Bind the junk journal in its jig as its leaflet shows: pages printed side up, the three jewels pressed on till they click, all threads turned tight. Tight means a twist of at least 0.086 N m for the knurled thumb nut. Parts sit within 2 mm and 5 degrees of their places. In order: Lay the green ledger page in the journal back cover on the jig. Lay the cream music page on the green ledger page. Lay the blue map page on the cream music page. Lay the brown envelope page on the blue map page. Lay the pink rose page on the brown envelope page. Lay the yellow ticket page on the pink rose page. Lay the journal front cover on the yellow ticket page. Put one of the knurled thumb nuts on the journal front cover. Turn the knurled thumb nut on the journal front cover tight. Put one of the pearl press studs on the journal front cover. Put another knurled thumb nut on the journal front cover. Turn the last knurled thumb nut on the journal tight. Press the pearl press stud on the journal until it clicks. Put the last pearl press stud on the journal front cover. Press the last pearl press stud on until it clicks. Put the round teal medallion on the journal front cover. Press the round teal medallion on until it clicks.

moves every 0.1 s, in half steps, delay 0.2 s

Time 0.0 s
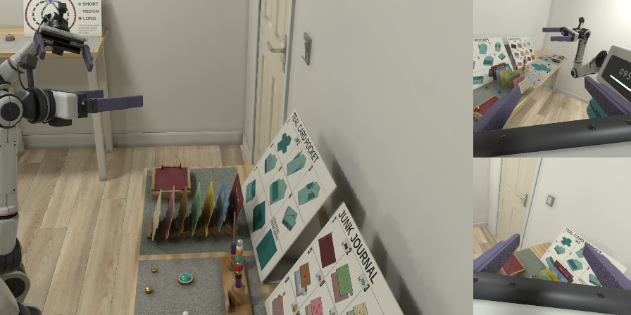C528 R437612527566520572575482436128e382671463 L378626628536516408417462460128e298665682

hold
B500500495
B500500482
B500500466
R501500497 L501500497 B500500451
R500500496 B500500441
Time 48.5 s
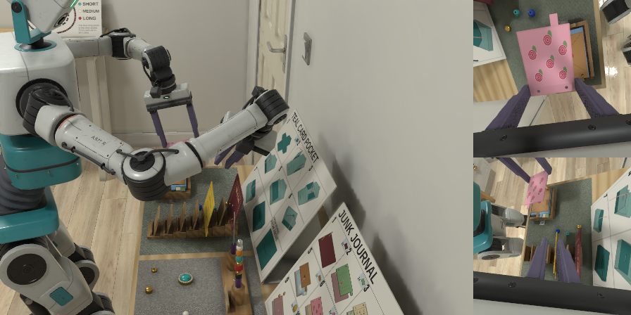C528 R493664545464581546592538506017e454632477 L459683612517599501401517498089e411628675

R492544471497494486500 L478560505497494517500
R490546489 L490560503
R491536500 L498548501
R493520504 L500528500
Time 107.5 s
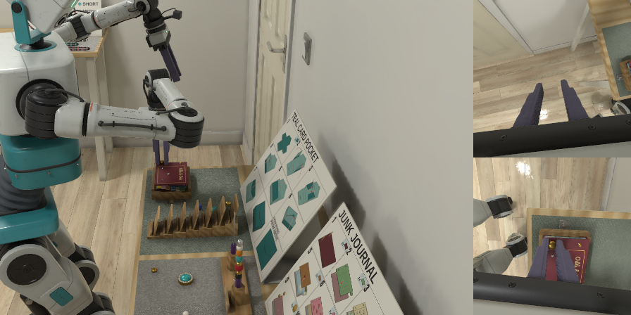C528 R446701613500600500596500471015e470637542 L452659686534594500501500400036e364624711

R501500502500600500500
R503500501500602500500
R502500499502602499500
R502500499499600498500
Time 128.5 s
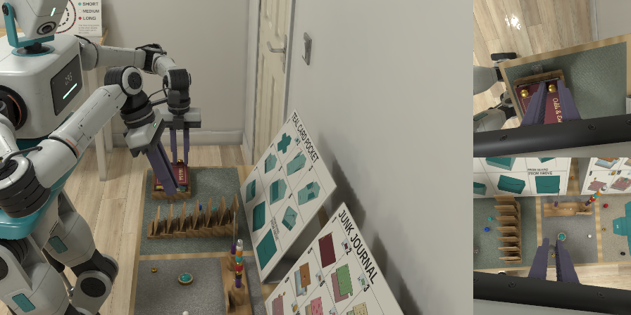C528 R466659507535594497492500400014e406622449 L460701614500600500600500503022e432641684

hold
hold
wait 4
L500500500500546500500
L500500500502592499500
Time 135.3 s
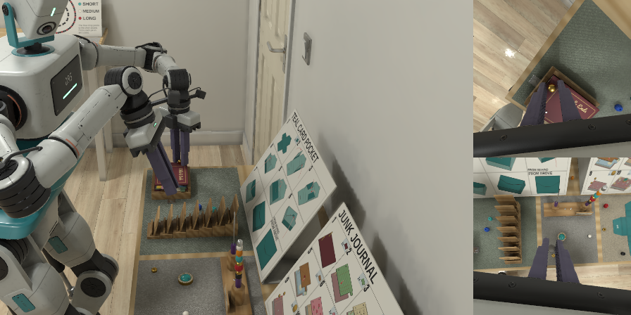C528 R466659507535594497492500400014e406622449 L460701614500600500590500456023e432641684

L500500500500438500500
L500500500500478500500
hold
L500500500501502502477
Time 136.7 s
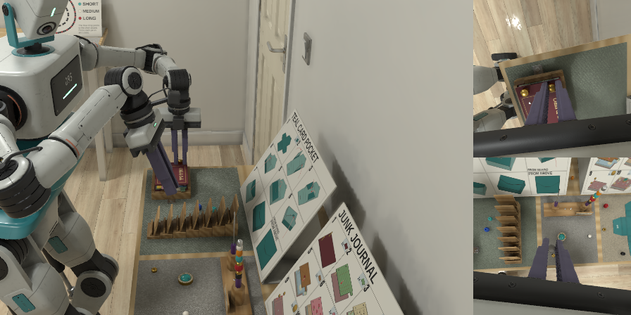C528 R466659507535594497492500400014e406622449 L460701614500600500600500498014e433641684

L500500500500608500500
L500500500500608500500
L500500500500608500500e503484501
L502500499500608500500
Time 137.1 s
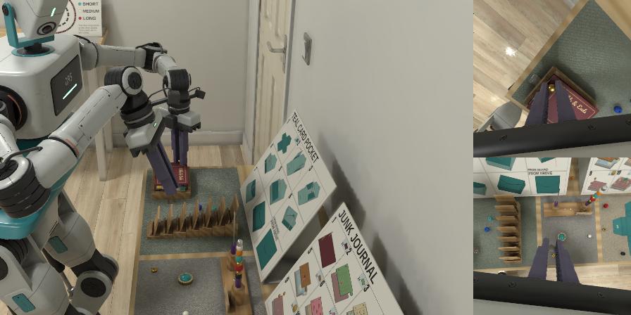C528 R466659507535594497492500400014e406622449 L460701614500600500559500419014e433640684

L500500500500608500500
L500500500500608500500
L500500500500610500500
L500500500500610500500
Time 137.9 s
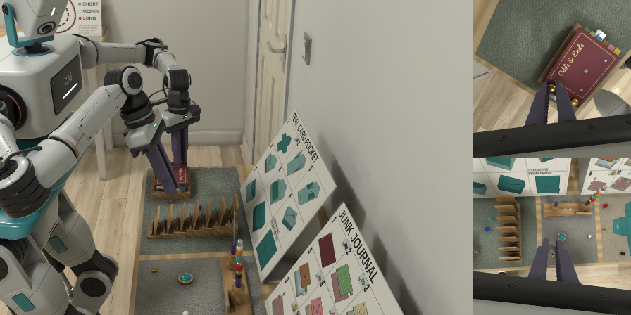C528 R466659507535594497492500400014e406622449 L460701614500600500419500441014e433636684

L500500500500608500500
L500500500500608500500
L500500500500610500500
L500500500500610500500
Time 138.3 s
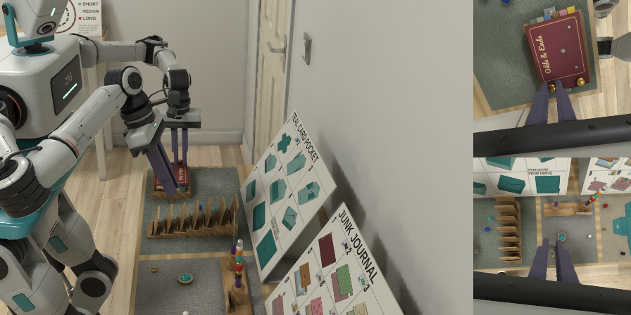C528 R466659507535594497492500400014e406622449 L460701614500600500402500520014e434634685

L500500500500608500500
L500500500500608500500
L500500500500608500500
L500500500500608500500e501488502
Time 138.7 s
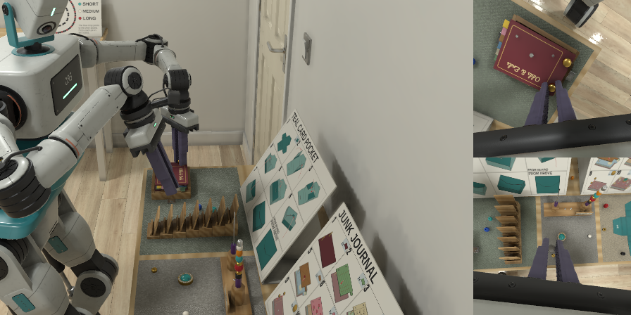C528 R466659507535594497492500400014e406622449 L460701614500600500449500586014e434633685

L500500500500608500500
L500500500500608500500
L500500500500608500500
L500500500500608500500
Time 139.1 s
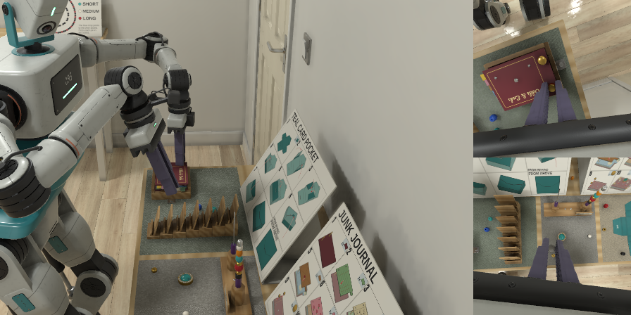C528 R466659507535594497492500400014e406622449 L460701614500600500530500595014e434631685

L500500500500602500510
L500500500500564500508
hold
hold
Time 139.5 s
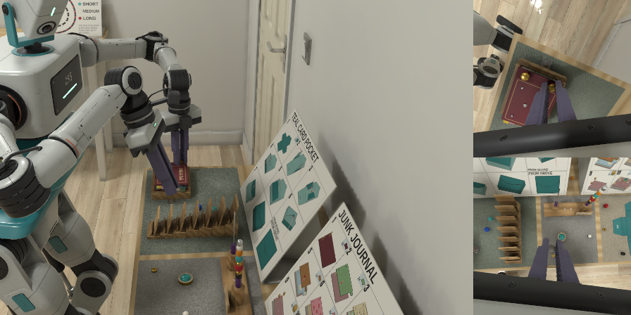C528 R466659507535594497492500400014e406622449 L460701614500600500588500548014e434631685

hold
hold
L500500500500492500500
L500500500500454500500
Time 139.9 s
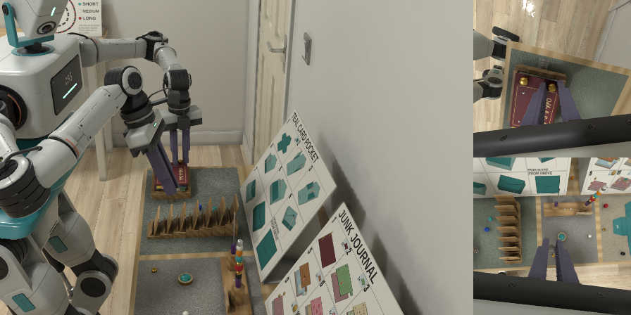C528 R466659507535594497492500400014e406622449 L460701614500600500589500545022e434631685

L500500500500414500500e500500500
L500500500500396500500
L500500500500392500500
L500500500500390500500
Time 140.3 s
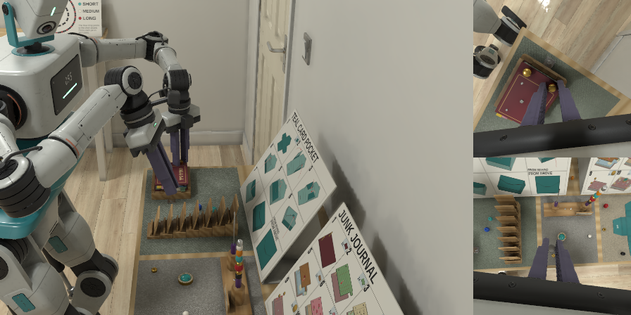C528 R466659507535594497492500400014e406622449 L460701614500600500553500585022e434631685

L502500499500390500500
L500500500500392500500
L500500500500392500500e500500500
L500500500500392500500
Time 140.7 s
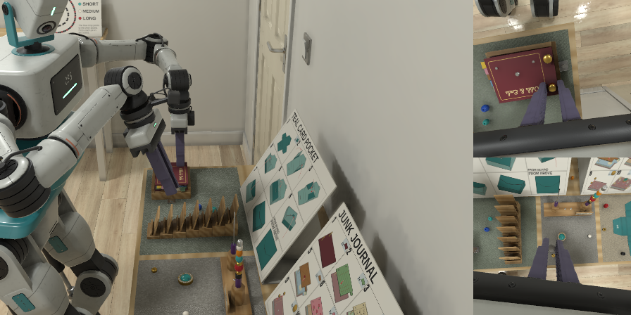C528 R466659507535594497492500400014e406622449 L460701614500600500472500596022e434633684

L500500500500392500500
L500500500500392500500
L500500500500392500500
L500500500499392498500
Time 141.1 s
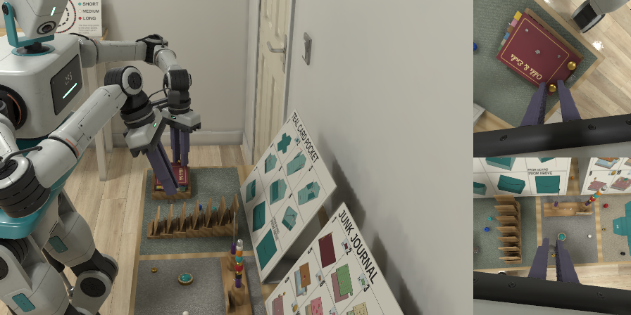C528 R466659507535594497492500400014e406622449 L460701614500600500406500534022e434634684

L500500500499392498500
L500500500500392500500e500502500
L500500500500390500500
L500500500500390500500
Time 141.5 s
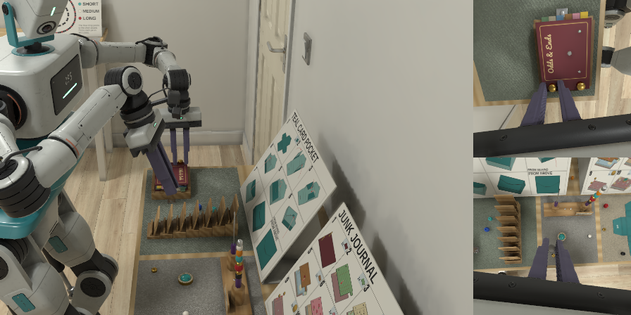C528 R466659507535594497492500400014e406622449 L460701614500600500407500463022e433635684

L500500500500392500500
L500500500500392500500
L500500500500392500500
L500500500500392500500e500502500
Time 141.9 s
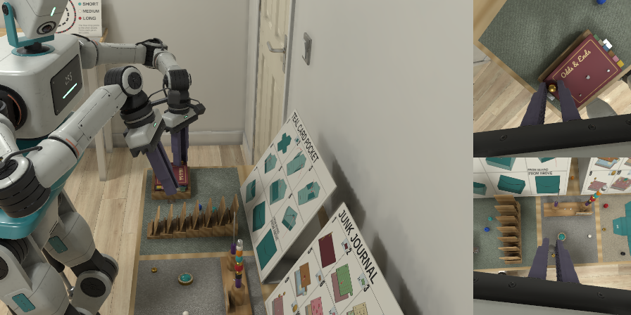C528 R466659507535594497492500400014e406622449 L460701614500600500476500403022e433637684

L500498500500392500500
L500498500500392500500
L499500498500392500500
L499502498500392500500
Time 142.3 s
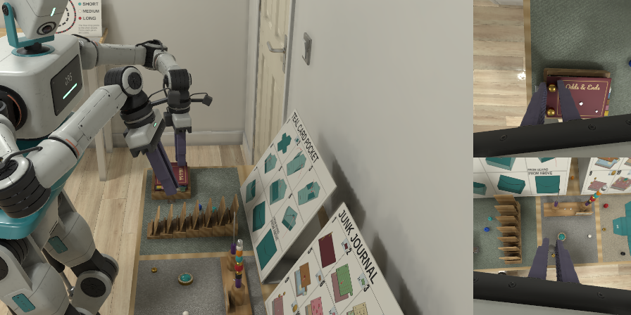C528 R466659507535594497492500400014e406622449 L460701614500600500556500417022e433639684

L500500500500392500500
L501500502500392500500
L500500500500398500500
L500500500500438500500
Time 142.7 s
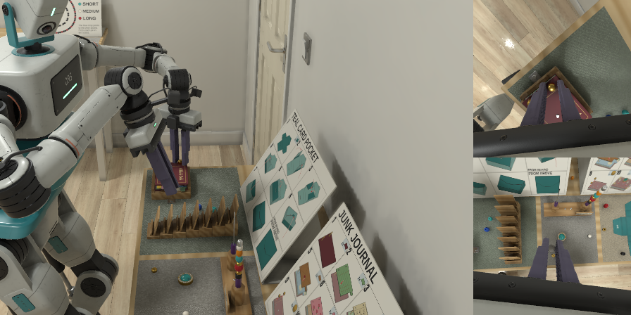C528 R466659507535594497492500400014e406622449 L460701614500600500597500475022e432641684

L500500500500480500500
hold
L500500500500500500478
hold
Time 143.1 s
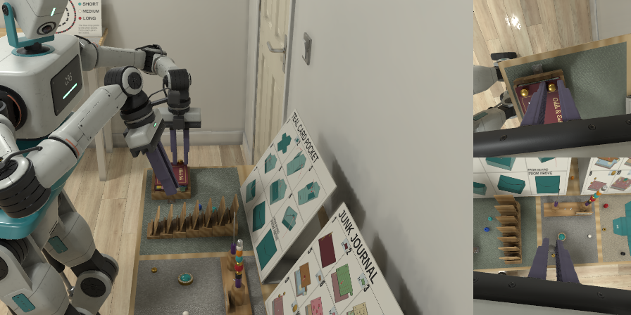C528 R466659507535594497492500400014e406622449 L460701614500600500600500503022e432642684

hold
hold
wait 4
L500500500500546500500e503488501
L500500500500592500500
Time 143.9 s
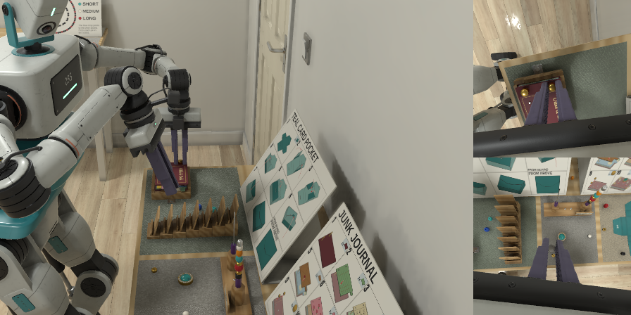C528 R466659507535594497492500400014e406622449 L460701614500600500600500503015e432642684

L500500500502608499500
L500500500502608499500
L500500500500608500500
L500500500500608500500
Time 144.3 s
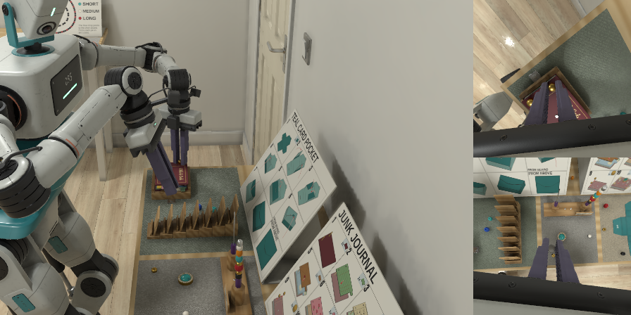C528 R466659507535594497492500400014e406622449 L460701614500600500581500441015e433640684

L502500499500608500500
L502500499500610500500
L502500499500610500500e503486501
L502500499500608500500
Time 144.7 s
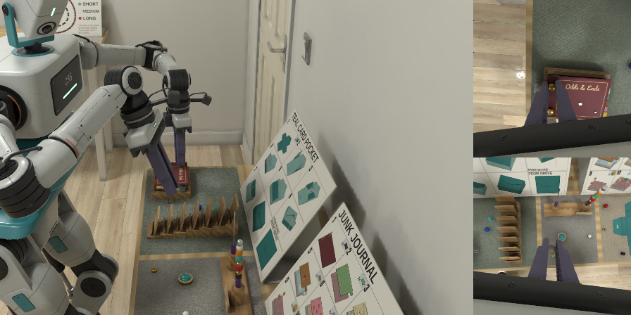C528 R466659507535594497492500400014e406622449 L460701614500600500510500401015e433638684

L502500499500608500500
L502500499500608500500
L502500499500608500500
L502500499500608500500
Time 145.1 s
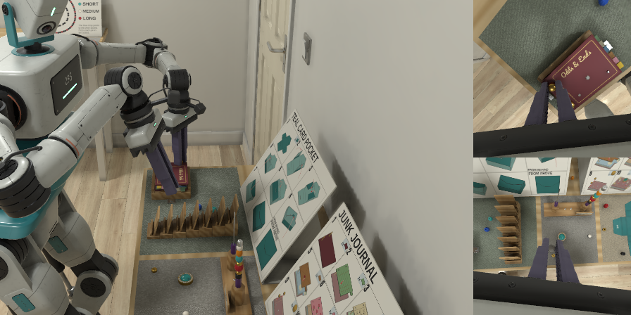C528 R466659508535594497492500400014e406622449 L460701614500600500433500426015e433636684

L502500499500608500500
L502500499500608500500
L502500499500608500500e500488504
L500500500500610500500
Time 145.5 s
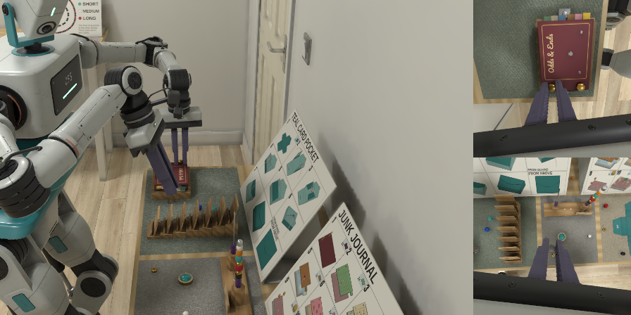C528 R466659507535594497492500400014e406622449 L460701614500600500400500499015e434635684

L499500498500610500500
L499500498500608500500
L500500500500608500500
L500500500500608500500
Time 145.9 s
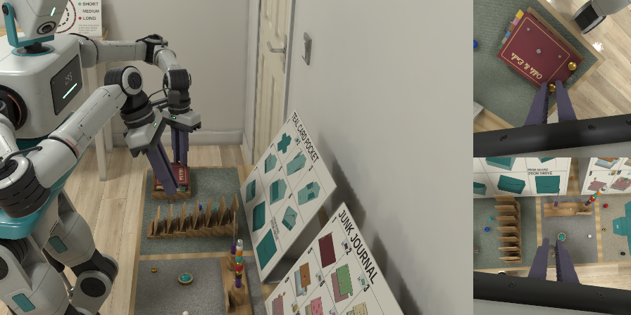C528 R466659507535594497492500400014e406622449 L460701614500600500433500574015e434633684

L500500500500608500500
L500500500500608500500e501488502
L500500500500608500500
L500500500500608500500
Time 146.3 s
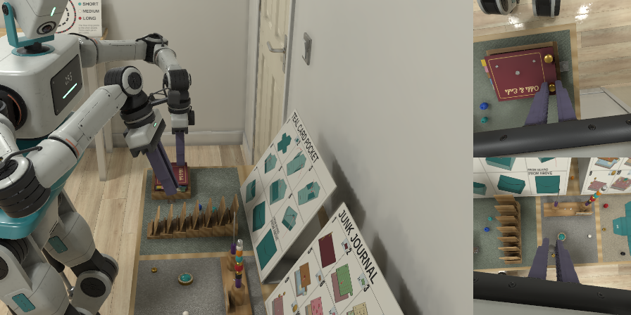C528 R466659507535594497492500400014e406622449 L460701614500600500510500600015e434632685

L500500500500608500500
L500500500500602500510
L500500500500562500508
L500500500500520500500
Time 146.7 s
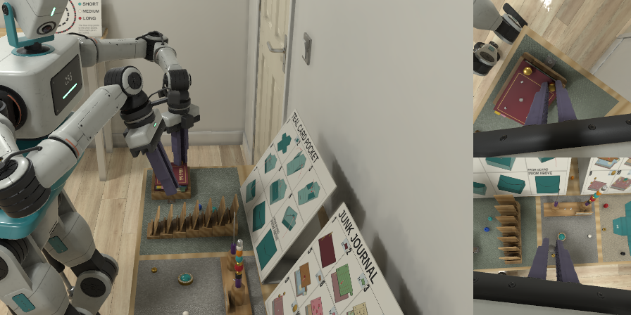C528 R466659507535594497492500400014e406622449 L460701614500600500580500560015e434631685

hold
L500500500500500500500
hold
L498500501500492500500
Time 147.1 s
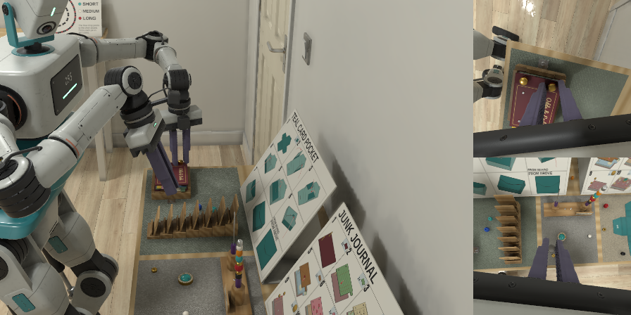C528 R466659507535594497492500400014e406622449 L460701614500600500589500545023e434631685

L498500501500456500500
L501500502500418500500
L500500500500402500500
L502500499500398500500e502496499
